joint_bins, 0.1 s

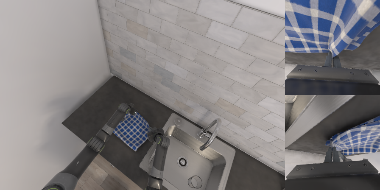R joints 54 -12 54 25 -69 -39, 709 102 230, 38 60 -71, -85 53 0, 2. L joints 52 18 47 17 -66 -1, 790 315 189, 55 0 -83, 0 100 0, 5. Torso joints 760. Camera 313 -25 1267, 49 28 -83, 56 -83 6

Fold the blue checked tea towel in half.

128 128 128 128 128 128 0 128 128 128 128 128 128 38 128
